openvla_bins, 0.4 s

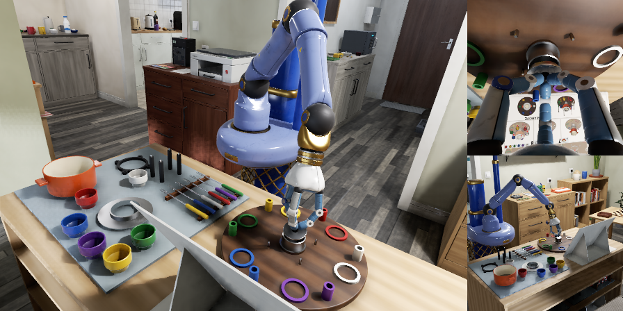R 148 164 707, -17 98 13, 47 20 -86, 6, tips 0 -11 142, 9 7 143, -9 5 143. Base. Camera 531, 6 -90 -44

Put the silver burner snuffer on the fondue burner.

128 130 130 126 127 129 5 128 128 128 128 128 128 128 128 128 128 128 128
